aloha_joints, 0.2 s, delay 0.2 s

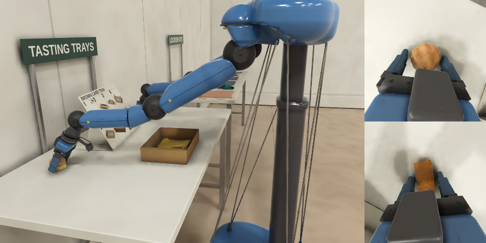R joints 12 56 27 -19 -59 40, 776 -431 20, 35 -36 -86, -72 -70 0, 61. L joints 11 52 35 1 -58 -1, 802 359 22, 49 9 -87, 18 -98 0, 86. Torso joints 617. Base. Camera -43 1291 531, 29 -91 -28, -96 -29 -2
[0.199, 0.913, 0.611, 0.011, -1.005, -0.020, 0.91, 0.215, 0.976, 0.475, -0.331, -1.025, 0.693, 0.65, 0.617, 0.000, 0.000, 0.000]

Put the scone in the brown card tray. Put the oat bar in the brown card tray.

[0.199, 0.903, 0.630, 0.011, -1.008, -0.020, 0.85, 0.215, 0.980, 0.466, -0.332, -1.021, 0.695, 0.60, 0.617, 0.000, 0.000, 0.000]
